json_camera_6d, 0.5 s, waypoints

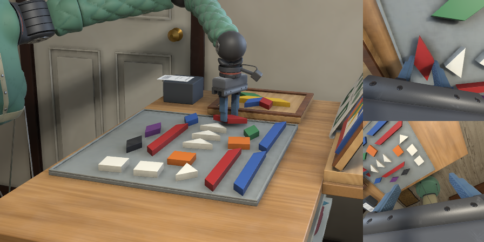R -165 -293 1162, 0 96 29, -63 22 -74, 110. L 142 -16 1660, 0 96 29, -69 21 -69, 39. Camera 508, 0 -96 -29
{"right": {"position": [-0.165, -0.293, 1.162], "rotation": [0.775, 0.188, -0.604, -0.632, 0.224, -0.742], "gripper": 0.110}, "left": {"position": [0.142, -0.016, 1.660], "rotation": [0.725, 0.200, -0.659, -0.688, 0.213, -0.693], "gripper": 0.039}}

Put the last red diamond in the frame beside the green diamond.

{"right": {"position": [-0.165, -0.294, 1.162], "rotation": [0.775, 0.187, -0.604, -0.632, 0.225, -0.741], "gripper": 0.110}, "left": {"position": [0.172, -0.076, 1.710], "rotation": [0.532, 0.246, -0.810, -0.847, 0.154, -0.510], "gripper": 0.031}}
